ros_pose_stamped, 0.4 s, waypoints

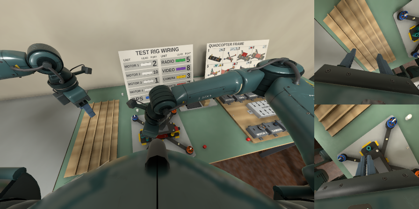R 311 41 81, 4 26 -97, 99 -16 0, 5. L 377 286 149, 1 1 -100, -59 -81 -1, 62. Base. Head 0 48. Camera 108 0 479, 67 0 -74, 0 -100 0
right_pose: {position: {x: 0.3109, y: 0.0412, z: 0.0813}, orientation: {x: -0.755, y: -0.643, z: -0.101, w: 0.085}}
right_gripper: {position: 0.0055}
left_pose: {position: {x: 0.3766, y: 0.2861, z: 0.1492}, orientation: {x: -0.952, y: 0.308, z: -0.004, w: 0.004}}
left_gripper: {position: 0.0618}
base: {forward: 0.0000, left: 0.0000, turn_left: 0.000}
head: {pan: 0.001, tilt: 0.837}

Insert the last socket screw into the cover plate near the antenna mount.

right_pose: {position: {x: 0.3108, y: 0.0423, z: 0.0761}, orientation: {x: -0.755, y: -0.642, z: -0.101, w: 0.085}}
right_gripper: {position: 0.0002}
left_pose: {position: {x: 0.3766, y: 0.2862, z: 0.1491}, orientation: {x: -0.952, y: 0.307, z: -0.004, w: 0.004}}
